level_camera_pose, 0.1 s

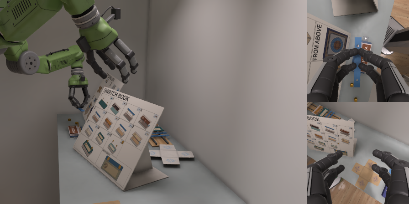R -88 96 751, 40 79 47, 76 0 -65, 63, tips 18 -40 147, 18 40 147, -18 40 147, -18 -40 147. L -339 351 1380, 15 95 -26, -87 0 -49, 0, tips 18 7 146, 18 -7 146, -18 -10 146, -18 9 146. Base. Camera 496, 1 22 97, 100 -6 0
R478524438540579547576500435063t500500500i500500500m500500500r500500500 L415588595515595474413500451000t500500500i500500500m500500500r500500500 B500500500

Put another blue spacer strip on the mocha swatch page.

R478524438540579547576500435064i500501500r500501500 L411599594510596475407500462000t500497499i500503498m500505498r500495498
